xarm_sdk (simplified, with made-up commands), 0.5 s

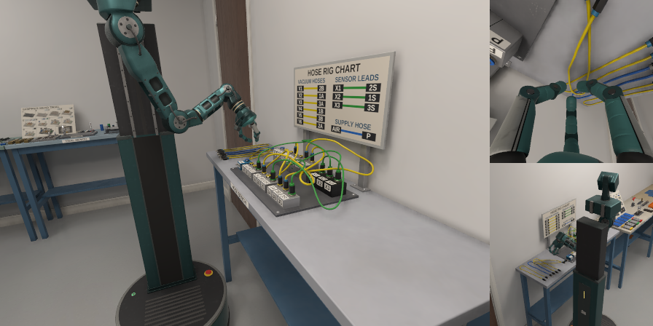R -12 472 988, -20 40 -89, -96 -27 10, 21, tips 0 -18 152, 17 10 152, -16 9 152. Base. Camera 1078 65 1230, -91 30 -30, 33 94 -6
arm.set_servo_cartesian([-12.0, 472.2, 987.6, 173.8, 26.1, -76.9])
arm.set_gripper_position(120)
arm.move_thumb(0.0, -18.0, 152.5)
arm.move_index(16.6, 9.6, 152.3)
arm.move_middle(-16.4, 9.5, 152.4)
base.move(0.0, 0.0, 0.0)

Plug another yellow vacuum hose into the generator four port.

arm.set_servo_cartesian([-3.7, 462.7, 988.4, 182.3, 21.4, -54.5])
arm.set_gripper_position(119)
arm.move_thumb(0.0, -18.4, 152.9)
arm.move_index(16.1, 9.4, 152.6)
arm.move_middle(-16.1, 9.5, 152.7)
base.move(0.1, 0.0, 0.0)
